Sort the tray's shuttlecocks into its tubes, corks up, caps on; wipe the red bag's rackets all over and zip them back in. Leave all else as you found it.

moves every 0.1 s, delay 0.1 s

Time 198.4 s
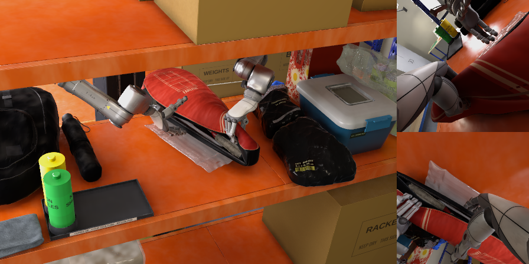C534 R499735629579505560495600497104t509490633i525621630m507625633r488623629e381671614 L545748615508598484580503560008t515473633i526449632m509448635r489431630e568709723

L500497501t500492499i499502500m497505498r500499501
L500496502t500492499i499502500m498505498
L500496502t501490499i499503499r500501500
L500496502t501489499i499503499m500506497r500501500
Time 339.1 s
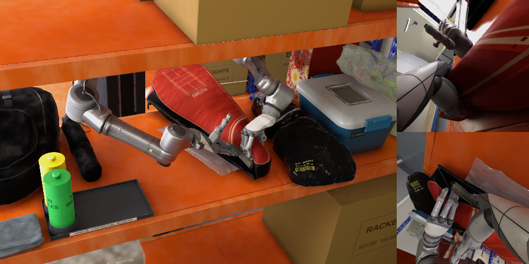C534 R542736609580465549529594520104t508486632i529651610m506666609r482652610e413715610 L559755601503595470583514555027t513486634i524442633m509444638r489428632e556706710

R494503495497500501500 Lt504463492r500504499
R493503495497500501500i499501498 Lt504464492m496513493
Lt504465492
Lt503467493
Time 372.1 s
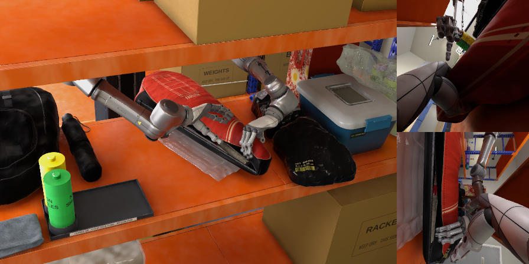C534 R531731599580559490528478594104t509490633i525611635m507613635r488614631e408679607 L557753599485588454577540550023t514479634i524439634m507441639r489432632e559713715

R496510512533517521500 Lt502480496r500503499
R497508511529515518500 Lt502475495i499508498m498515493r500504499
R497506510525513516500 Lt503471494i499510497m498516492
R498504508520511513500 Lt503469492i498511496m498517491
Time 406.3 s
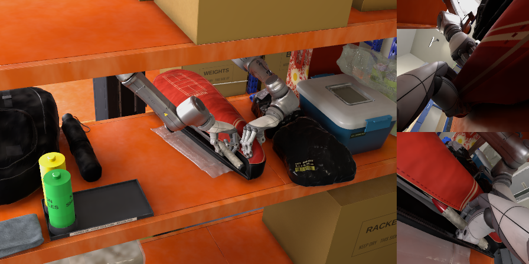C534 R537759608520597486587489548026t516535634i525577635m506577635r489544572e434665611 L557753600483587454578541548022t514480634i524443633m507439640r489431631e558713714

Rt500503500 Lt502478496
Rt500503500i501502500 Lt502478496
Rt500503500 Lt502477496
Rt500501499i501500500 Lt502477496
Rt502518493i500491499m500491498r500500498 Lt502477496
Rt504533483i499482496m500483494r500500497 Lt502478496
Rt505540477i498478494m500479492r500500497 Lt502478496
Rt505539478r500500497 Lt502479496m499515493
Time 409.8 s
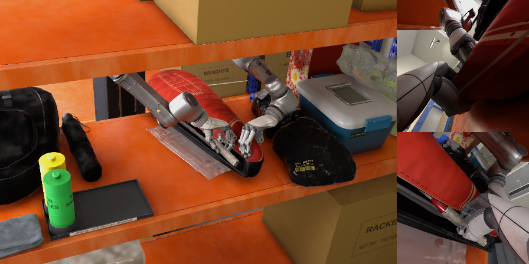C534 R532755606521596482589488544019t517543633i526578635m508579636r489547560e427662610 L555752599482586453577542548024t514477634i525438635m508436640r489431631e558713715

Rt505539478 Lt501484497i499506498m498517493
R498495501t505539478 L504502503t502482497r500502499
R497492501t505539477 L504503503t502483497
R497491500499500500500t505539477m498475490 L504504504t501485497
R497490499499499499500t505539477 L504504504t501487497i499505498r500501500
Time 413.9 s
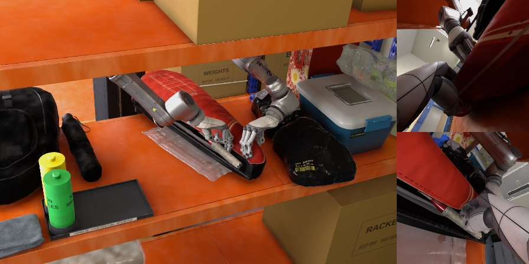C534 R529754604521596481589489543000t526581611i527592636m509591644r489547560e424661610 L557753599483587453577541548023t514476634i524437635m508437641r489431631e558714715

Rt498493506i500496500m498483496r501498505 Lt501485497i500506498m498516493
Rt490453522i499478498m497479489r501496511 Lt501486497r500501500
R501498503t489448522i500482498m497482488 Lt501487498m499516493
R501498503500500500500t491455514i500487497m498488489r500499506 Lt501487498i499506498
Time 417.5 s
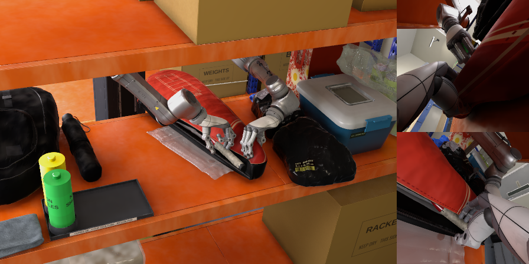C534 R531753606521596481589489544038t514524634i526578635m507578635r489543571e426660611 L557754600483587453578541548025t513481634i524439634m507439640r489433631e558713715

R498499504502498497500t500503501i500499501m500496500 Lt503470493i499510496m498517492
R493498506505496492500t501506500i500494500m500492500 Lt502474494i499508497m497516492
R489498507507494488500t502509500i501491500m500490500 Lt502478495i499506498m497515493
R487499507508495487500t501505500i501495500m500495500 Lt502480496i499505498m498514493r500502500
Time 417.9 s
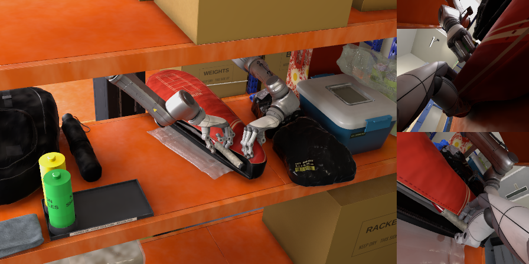C534 R530752607527595485587483546032t515526634i525574635m507574635r489543571e421664609 L557754600483587453577541548019t514476634i524441634m508440639r489433631e558713715

R489502507508497487500t501503500i500496500m500495500 Lt502482497i499504499m499514494r500501500
R492504509507499487500t500503500i500496500 Lt501485497i499503499m499513494
R494504509506500488500 Lt501486498i500503499
R494504508506500489500t500504499i500498500m500497499 Lt501487498i500503499m499513494
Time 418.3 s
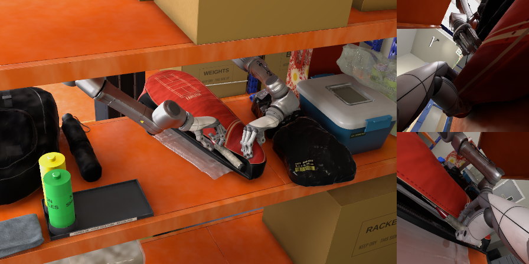C534 R527753610545589496580463547018t516532634i526567635m507566635r489543571e407682607 L557754600483587453578541548023t514478634i524439635m508439640r489432632e558713715

R496503506504500492500t501514496i499494498m500492497r500500497 Lt501486498
Rt502521493i498491497m499489496 Lt502485498
R500500502t501516495i499493498m499492497r500500497 Lt502483497i500505498
Rt498490503i501506502m500507502r500500502 Lt502480496i499506497m498515493
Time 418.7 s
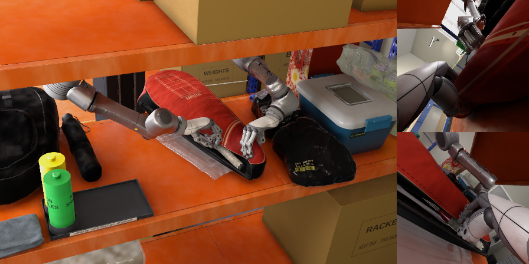C534 R526754613554584500575452545000t518546631i524559633m506558633r489543569e400693608 L557753600483587453578541548026t513481635i524437635m508438640r489432632e558713715

Ri501507502m501510503r500500503 Lt502479496i499507497r500503499
Ri501508502 Lt502477495i499509497m497516492
Ri501507502 Lt503472493i499511496m497517491r500504499
Ri501507502 Lt503471493i499511496
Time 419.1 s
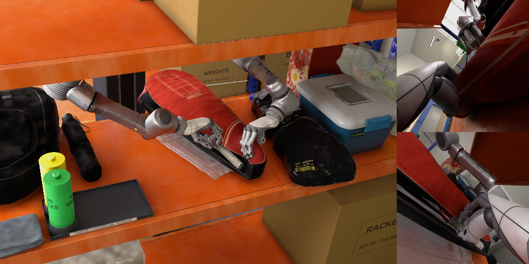C534 R525754612554584500575451545010t516538633i525563634m507565635r489543571e399693608 L557754600483587453577541548024t514479634i524438635m508439640r489433631e558713715

Rt499497501 Lt503472493m498517492
Ri502507502 Lt503474494
Rt499493501i502510501m500503500 Lt502477494i499508497
Rt498488501i501515501m500506500 Lt502478495i499507498m500516493
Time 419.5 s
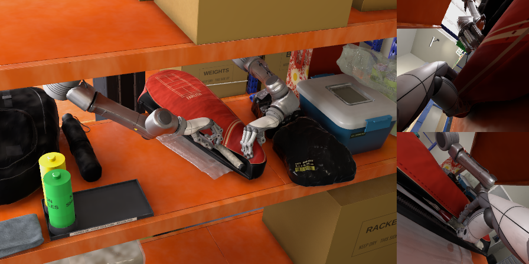C534 R525754613554584500575451545011t516537634i525564635m507566635r489543571e399693608 L557754600483587453578541548021t514477634i525440634m506440639r489433631e558713715

Rt497483501i501520501m500509501 Lt502479496m500515493
Rt496478501i501524501m500511501 Lt502480496i499506498
Rt496474500i501525500m500510500 Lt502482497i499505498m498514493
Rt496473500i501524500 Lt501485497i499504498r499502499
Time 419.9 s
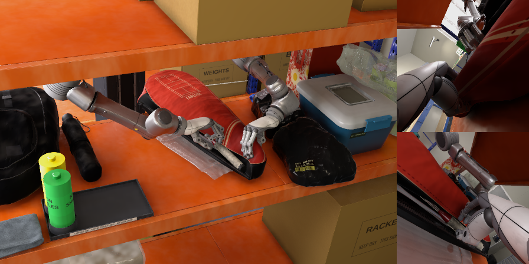C534 R526753613554584500575451545026t516533633i525574635m507575636r489543571e400693608 L557754600483587453578541548022t514477634i525439635m508439640r489433632e558713715

Rt496473500i501519499 Lt501486498m499514494
Rt496474500 Lt501485498m498514494
R500502501t496474500i501513500 Lt502483497i499506498
R502504503499500502500t496475500 Lt502480496i499507498m498515493
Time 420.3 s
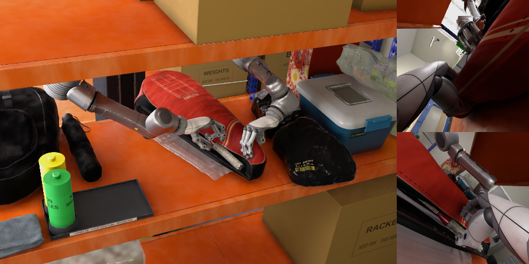C534 R526753613555584500575451545044t514525632i525587634m507582635r489543571e400693608 L557754600483587453577541548024t514479634i525438635m508438640r489432632e558713715

R504506505497500505500t496476500i502506501 Lt502479496
R505506506496501506500i502505501 Lt502478495i499508497m499516492
R506507506496501506500t497479500i502504501 Lt502479496
R506508506496500507500i502504501 Lt502481496i499506498
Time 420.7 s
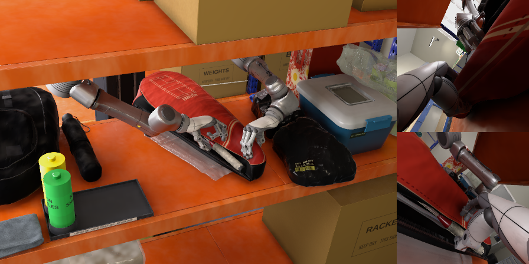C534 R527753614551586498577456546051t513517633i525587635m507582635r489543571e402690607 L557754600484587454577541549022t514477634i524439635m508439640r489431632e558713715

R506509506496500508500t498485499 Lt502481496m497515493
R506510507496500508500t498489499i502506501 Lt502482496r500504499
R506510507495500508500t499492500i502507502 Lt502482496
R505510507494500509500t498497500i501501501m500496499 Lt501483497i500503499
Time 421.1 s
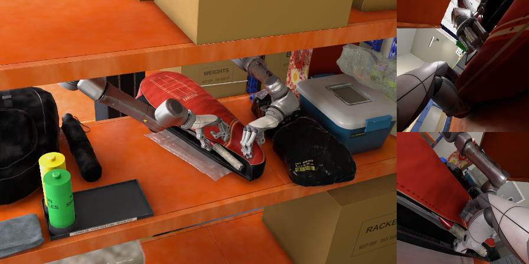C534 R529755616542590493581466548053t512512633i525582635m507582635r489543571e410682607 L557754600484587454578540548019t514476634i524441634m508440639r489431632e558713715

R505511506494500510500t501522498i500490499m499487497r500500497 Lt501484497m498513494
R505512506495500510500t504542490i499479495m499478493 Lt501485497
R504513506496500509500t504544487i499478494m499478492r500500497 Lt501485498
R502514505497500508500t498489502i502512502m501513503r500500503 Lt501486498i500501499
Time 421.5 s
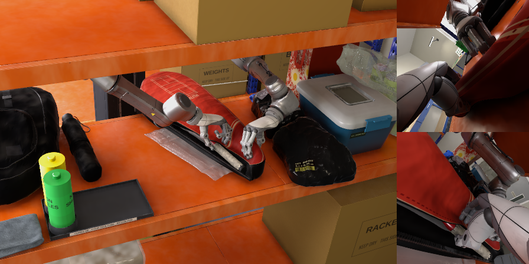C534 R531756618532594487584479550023t515530632i524571633m506569632r489543569e419672608 L557754600484587454578540548019t514476634i524442634m508440640r489430632e558713715

R501514505498499506500t497483503i503517503m501522506r500500503 Lt501486498
Rt497481503i504520504m501524506 Lt501487498
R500512503i505520504m500510502 Lt501486498
Rt500499501i506520504m500507502 Lt501485497
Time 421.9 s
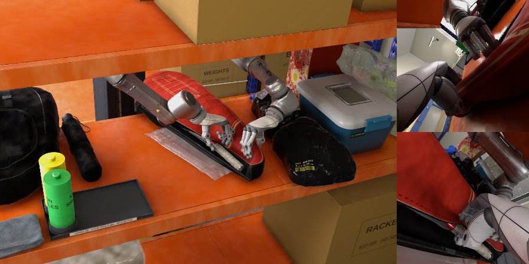C534 R532758618526595484585485550041t513519634i523573633m507579635r489543571e425667609 L557754600484587454578540548020t514477634i524442633m508440639r489431632e558713715

Rt501504500i506519503m500504501 Lt501485497
Ri506518503 Lt502485497
Ri506518502m500499500 Lt502483497
Rm500497500 Lt502480496i500502499
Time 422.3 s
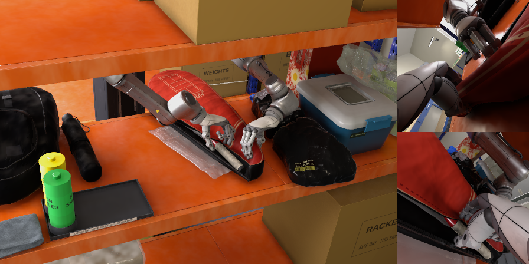C534 R532758618526595485585485550048t513519634i525580635m507586636r489543571e425668609 L557754600484587454578540548021t514479634i524443633m508441639r489431632e558713714

Ri506516501m500496499 Lt502478496m498513493
Lt502478496r500505498
Ri506514501 Lt502479496
R500511503499500502500t500502500i502503501m500497500 Lt502479496
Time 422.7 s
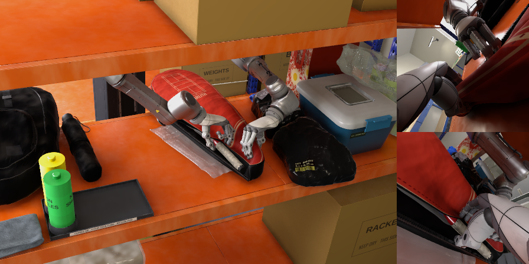C534 R532758618526595485585484550047t514520634i526583635m507582635r489543571e424668609 L557754600484587454578540548019t514478634i524444632m506441639r489431632e558713714

R498508502500500499500t501506500i500495500m500494500 Lt502479496r500504499
R496505500502499496500t501509500i500491500m500491500 Lt502479496
R494502498503500494500t502510500i501489500m500490500 Lt502480496
R494500496504500493500t500503500i501500500m500498500 Lt502482496
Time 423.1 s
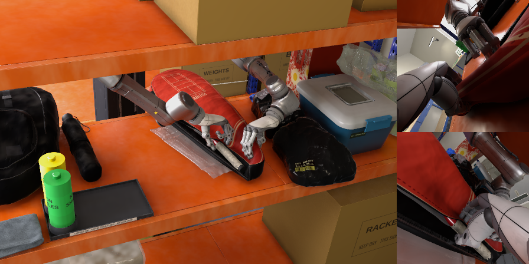C534 R532757618531594487584479550037t514525634i525579635m507576635r489543571e420672608 L557754600484587454578540548018t514477634i524444632m506441639r489431632e558713714

R493499495504500492500t502519495i500490498m500490497r500500498 Lt502483496i499501500m500513494
R493499494505500491500t500501500i501499500m500497500r500500501 Lt501483497
R493499493505500491500t500501501i501500500m500495500r500500501 Lt501483497
R494500490505500491500t499497501i500498500m500499500r500500501 Lt501484497i500501500m498513494
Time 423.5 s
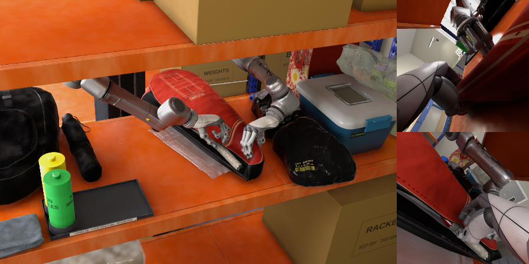C534 R530755617543590494580465548018t517539632i525576635m507568634r489543570e410683607 L557754600484587454578540548019t514476634i524442633m508440639r489432632e558713715

R499500489504501493500t501519493i499487497m499490495r500500498 Lt501485497m498512494
R504500489502501496500t500500501i499499500m500499500r500500499 Lt501486497i501500500
R507500489501501497500t500506498i499495499m500497499 Lt501487498
R508500490t498489504i500502501m501505503r500500501 Lt501486498m498512495
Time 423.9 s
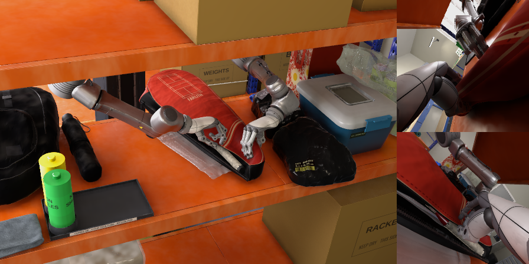C534 R529753613552585499576454546008t518544631i526574635m506563633r489543570e404691607 L557754600483587453578541548021t514479634i524441634m508441639r489432632e558713715

R508501491500501498500t499494502i500498501m500502502 Lt502482497i499502500m498512495
R507500493t499494502i500495501 Lt502479496i499504499m498513494r500503499
R504500496i500496500 Lt502478496
Ri500494500 Lt502479496i500503499
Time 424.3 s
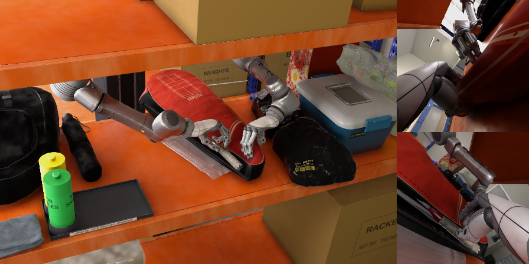C534 R532753608555584499575451545019t516535635i526574636m507567636r489543571e406693607 L557754600483587453578541548022t514480635i524441634m507441639r489433632e558713715

Ri500494500 Lt502480496
R500502500i500493500 Lt502481496i500502499m500512494
Ri500493499 Lt502482496
Lt502482497
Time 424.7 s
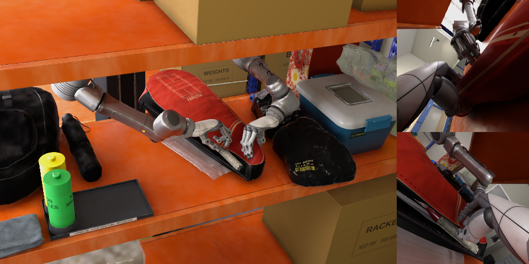C534 R533752608555583499575451545017t516535634i526570637m507567636r489543571e406693607 L557754600483587453578541548022t514479634i524441634m507441639r489434631e558713715

R499501500i499493498 Lt502482497
R498499498 Lt502480496i499504499m498513494
R496496496 Lt502480496
R495495495i499494498 Lt502480496
R495494496 Lt502481497
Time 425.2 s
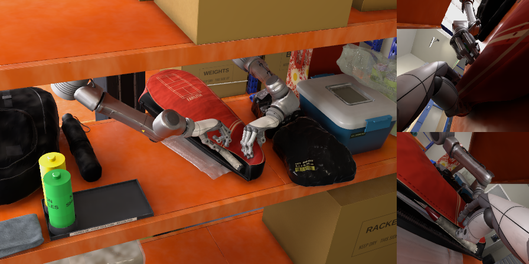C534 R532751607555584499575451545015t516535634i526565635m507567636r489543571e406692607 L557754600483587453578541548022t514479634i524441634m508441639r489434631e558713715

R495494496i500500499 Lt502481497i500503499
R494495495i500504501 Lt502481497
R494497494 Lt502481497m498512495
R494498495 Lt502482497
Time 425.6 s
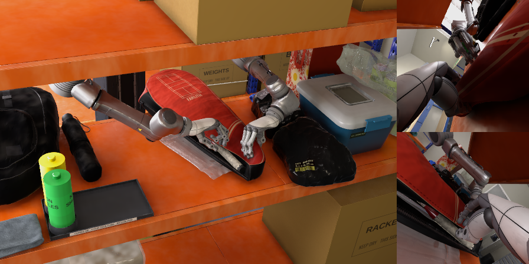C534 R530749605555584499575452545014t516535634i525563634m507567636r489543571e404689607 L557753600483587453578541548022t514479635i524440634m508441639r489434631e558713715

R497499498i501502501 Lt502483497i499502499
Lt502483497
Lt502483497i500502499
Lt502482497i500503499
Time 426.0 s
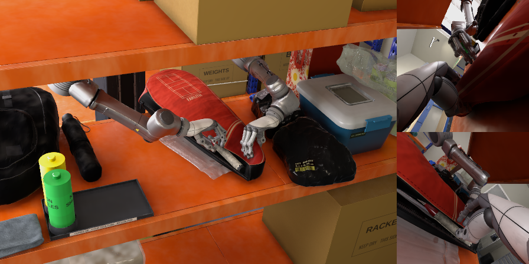C534 R528749603555584499575452545016t516535634i526567636m507567636r489543571e403689607 L557753600483587453578541548023t514479635i524440634m508441639r489434631e558713715

R500501501 Lt502480496i500504499m498513494
R503504502500499502500 L499500502t502480496
R505507502500497504500 L499499502t502481496
R506508503501497505500 L500498502t502481497
R505507503501498504500 L500497502t502481497
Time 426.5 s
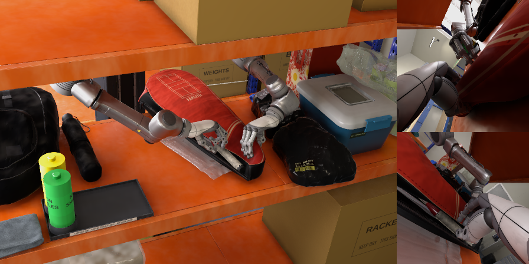C534 R529751604553585500576453546016t516535634i526567636m507567636r489543571e406688607 L557753600483587453578541548022t514479634i524440634m507441639r489434631e558713715

R504506504502498502500 L500496502t502481497
R503505503502499500500 L500496502t502481497m499512494
R504505504503499499500 L500497502t502482497
R504506504503499499500t500498500 Lt502482497i500503499
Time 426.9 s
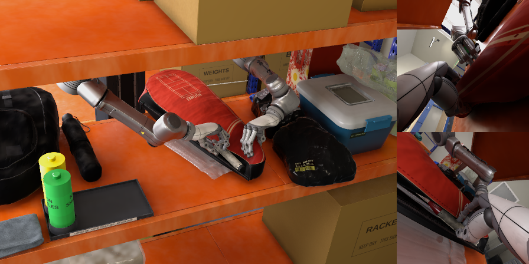C534 R531754604550587504576454547014t516536634i526566636m506567636r489543571e410687607 L557752600483587453578541548023t514480635i524440634m507441639r489434631e559713715

Ri500502500 Lt502483497i500502499
Rt499496500 Lt502483497
Rt499495501 Lt502483497
Rt499494502i500504501 Lt502481496i499503499
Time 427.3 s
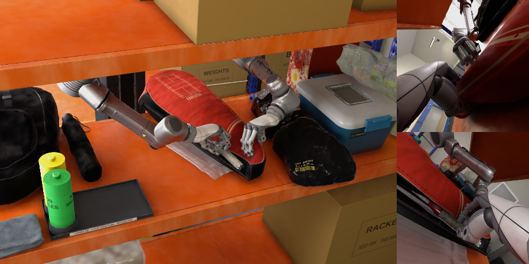C534 R532755605551586507575452546012t516538633i525564635m506567636r489543571e411689607 L557752600483587453577541548024t513480635i524440634m507441639r489434631e559713715

Lt502479496i499504499m499513494
Rt499494501i500505501 Lt502478496i499505499
Rt499493501 Lt502476495i500506498
Ri501506502 L500500501t502477495i500505498
Rt499492502 Lt502479496i500504499
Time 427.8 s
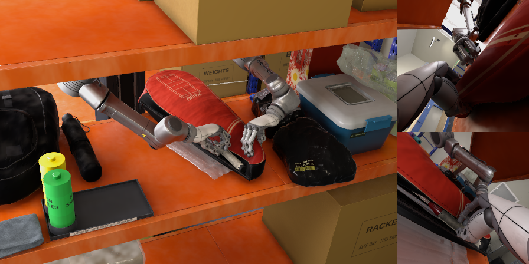C534 R532754605551586507575452546012t516537634i525565634m506567636r489543571e411689607 L557752600483587453577541548022t514479634i524441634m508441639r489434631e559713715

Rt498492502i502506502 Lt502481496i499503499m498512494
Rt498491502i502507502 Lt502482497
Lt502484497i500502499
R503503503498500502500t498486502i501511502m500504500 L500498501t502483497i500502499
R506504506496501505500t497481501i501516501m500507499 L500497501t502482497
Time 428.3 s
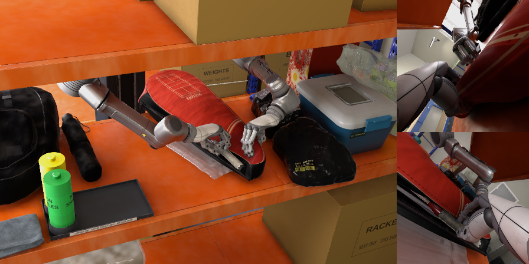C534 R532754605551586507575452546013t516537634i526565635m506567636r489543571e411689607 L557752600483587453577541548022t514479634i524441634m506441639r489434631e559713715

R507505507494501507500t496476500i501522500m500510499 L500496502t502480496i499504499
R507507507493500508500t496476500i501524501m500508500 L500496502t502478496m500513494
R507508507494500509500t496476500i501524501 Lt502478496
R506509507494501509500t496476501i500522502 Lt502479496
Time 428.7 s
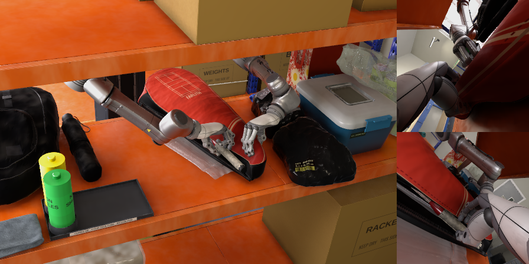C534 R534755606543590500579463549027t515530633i525572634m507576635r489543571e416683607 L557751600483587454577541548022t514480634i524442634m507441639r489434631e559712715

R504511506494501509500t496477500 Lt502481496i500502499m498512494
R503513505494500509500t496478501i501516501 Lt502484498i500501500m498511495
R502514503494501509500t496479501i501514501 Lt501486498i500499500
R501516502494501509500t499507500i500496500m500493498r500500499 Lt501487498m498511495r500501500
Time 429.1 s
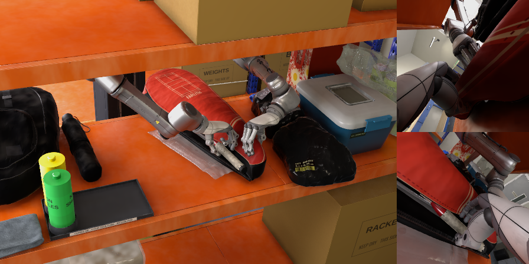C534 R536757608532595493582476552041t514524632i525584635m507578635r489543571e425674608 L557751600483587453577541548021t514479635i524442634m508441639r489434631e559712715

R499516501495501507500t502527493i500484498m500485495r500500497 Lt502487498i501498500m498510495
Rt504540485i499477495m499480492 Lt502488498i501498501
R499510501499500503500t498491502i502501501m500504501r500500499 Lt502486498
Rt497482504i502504502m500507502r500500503 Lt502482497i500501500m499512495
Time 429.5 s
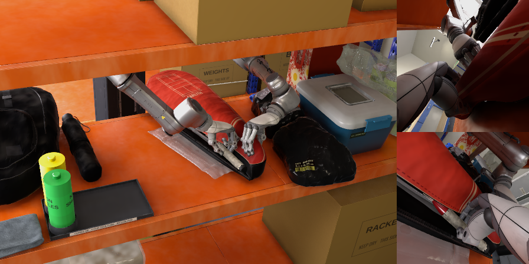C534 R536758608525596488584485552018t517539630i524574634m507572633r489543569e430669609 L557751600483587453577541548026t513482635i525440634m508441639r489434631e559713715

Rt496479504m501508502 Lt503476496i499505498m499513494r500502499
Rt498490502i503502502m501507503 Lt503476496
R499510502499500504500t498490501i503502501m500507502 Lt502477496
R499511504498500506500t498489501m500507502 Lt502480497i500501500
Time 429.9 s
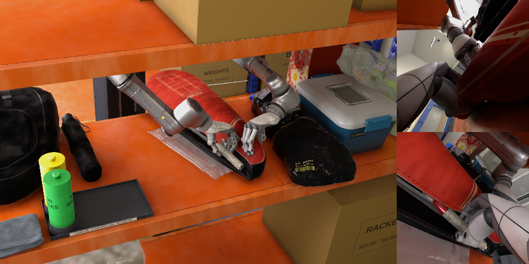C534 R536758608524596488584485552031t515529633i524577636m507576635r489543571e430668609 L557751600483587453577541548022t513480635i524443633m509441639r489434631e559713715

R499512505498499507500t498488502i503502500 Lt502482497i500499500m497512495
R498513505499499507500t498487502 Lt502484497m497511495r500501500
R498513504499499506500t498486502 Lt502486498i500497501m498510496
Rt498486501m501507502 Lt502486498
